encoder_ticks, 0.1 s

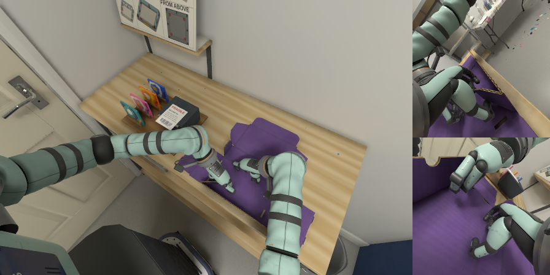R joints 54 12 -25 55 96 -98 -37, 531 -33 1, -3 0 -100, -7 100 0, 29, tips 13 11 90, 13 69 91, 5 37 62. L joints 43 25 -41 91 91 -79 -15, 443 -2 17, 1 -10 -99, -8 99 -10, 28, tips 12 -11 91, 13 -67 91, 5 -36 62. Torso joints 289. Base. Camera 281 -133 646, 36 40 -84, 68 -73 -6
2662,2188,1766,2679,3144,932,1627,29,13,11,90,13,69,91,5,37,62,2533,2331,1586,3089,3089,1151,1876,28,12,-11,91,13,-67,91,5,-36,62,289,0,0,2048

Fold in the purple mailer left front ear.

2660,2183,1766,2660,3135,944,1610,32,14,10,91,11,71,93,5,36,63,2532,2319,1573,3100,3072,1155,1891,28,12,-12,91,13,-67,91,5,-36,62,289,0,0,2048
